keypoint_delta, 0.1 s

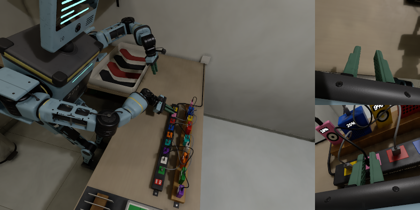R 162 710 605, 88 45 -13, -24 19 -95, 9. L 40 596 866, 29 95 -9, -33 1 -94, 26. Base. Camera 767, 7 73 68, 100 -9 0

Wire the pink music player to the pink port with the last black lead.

R507503499497502493502498511 L500500500
